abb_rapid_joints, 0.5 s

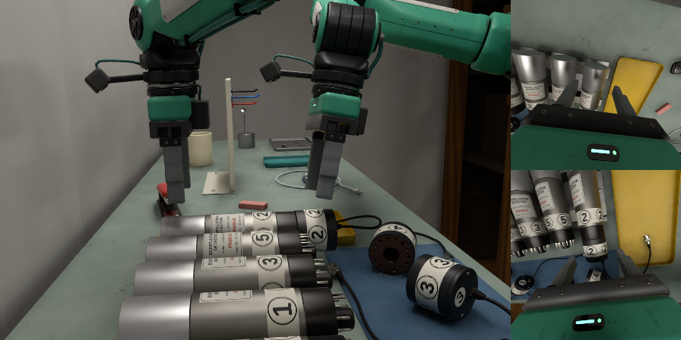R joints 106 8 -102 104 -88 69 -94, 501 107 114, 18 16 -97, 18 -98 -13, 78. L joints 108 26 -111 79 -72 81 -121, 685 147 122, 0 0 -100, 18 -98 0, 67. Torso joints 574. Camera 503 716 269, 14 -97 -21, -99 -13 -3
T_ROB_R: MoveAbsJ [106.5,8.5,-101.6,103.9,-87.6,69.2,-94.3], vmax, fine, tool0;
T_ROB_R: g_MoveTo 78.0;
T_ROB_L: MoveAbsJ [107.7,25.8,-111.2,78.7,-71.7,80.6,-121.2], vmax, fine, tool0;
T_ROB_L: g_MoveTo 66.8;
Set_torso [573.5];

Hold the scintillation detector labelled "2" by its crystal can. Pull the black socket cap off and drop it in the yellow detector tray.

T_ROB_R: MoveAbsJ [106.4,8.6,-101.6,104.1,-87.9,68.9,-94.1], vmax, fine, tool0;
T_ROB_L: MoveAbsJ [107.3,25.8,-111.3,78.8,-72.0,80.2,-120.8], vmax, fine, tool0;
